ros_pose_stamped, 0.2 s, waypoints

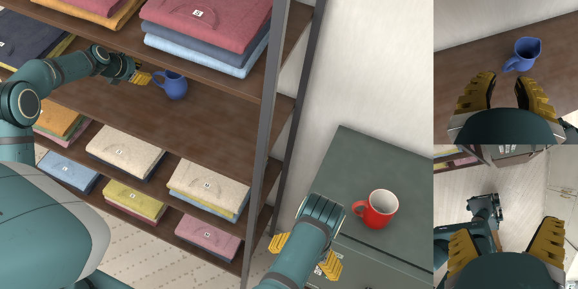R 330 -340 252, 0 0 -100, 0 -100 0, 87. L 724 319 127, 66 -24 -72, -44 -89 -11, 34. Camera -95 -355 1208, 52 26 -82, 45 -89 0
right_pose: {position: {x: 0.3301, y: -0.3397, z: 0.2523}, orientation: {x: -1.000, y: 0.000, z: 0.000, w: 0.000}}
right_gripper: {position: 0.0870}
left_pose: {position: {x: 0.7244, y: 0.3191, z: 0.1273}, orientation: {x: 0.897, y: -0.232, z: 0.375, w: 0.035}}
left_gripper: {position: 0.0341}

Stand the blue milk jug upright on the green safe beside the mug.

right_pose: {position: {x: 0.3302, y: -0.3399, z: 0.2524}, orientation: {x: -1.000, y: 0.000, z: 0.000, w: 0.000}}
left_pose: {position: {x: 0.7268, y: 0.3277, z: 0.1253}, orientation: {x: 0.869, y: -0.305, z: 0.383, w: 0.065}}
left_gripper: {position: 0.0331}
